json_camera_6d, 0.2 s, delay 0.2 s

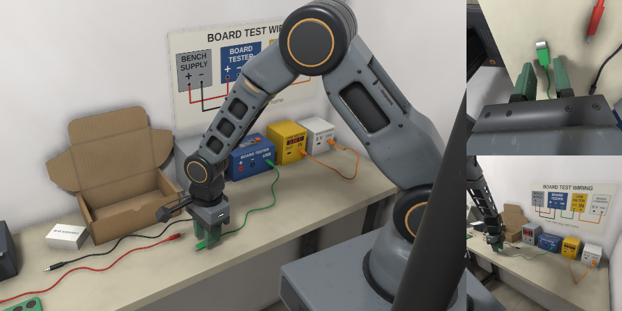R -59 180 851, -2 87 50, -64 -40 66, 28. Base. Camera 623, 0 -86 -51
{"arm": {"position": [-0.059, 0.180, 0.851], "rotation": [-0.771, 0.302, -0.561, -0.636, -0.400, 0.660], "gripper": 0.028}, "base": [0.000, 0.000, 0.000]}

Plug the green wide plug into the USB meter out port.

{"arm": {"position": [-0.056, 0.195, 0.864], "rotation": [-0.777, 0.306, -0.550, -0.629, -0.404, 0.664], "gripper": 0.000}, "base": [0.000, 0.000, 0.001]}
